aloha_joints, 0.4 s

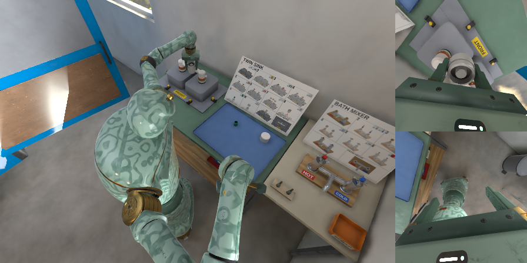R joints 129 48 -88 120 -103 125 -148, 366 -189 381, 0 0 -100, 0 -100 0, 110. L joints 103 112 -81 85 134 -128 -76, 222 694 256, 1 -1 -100, -100 8 -1, 55. Torso joints 306. Base. Camera 275 -380 1067, -2 56 -83, 100 -1 -3
[1.792, 1.957, -1.413, 1.492, 2.340, -2.239, -1.320, 0.50, 2.259, 0.840, -1.542, 2.099, -1.799, 2.179, -2.591, 1.00, 0.306, 0.000, 0.000, 0.000]

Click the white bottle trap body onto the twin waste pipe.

[1.860, 1.893, -1.393, 1.284, 2.309, -2.343, -1.774, 0.37, 2.258, 0.840, -1.543, 2.100, -1.799, 2.178, -2.591, 1.00, 0.306, 0.000, 0.000, 0.000]
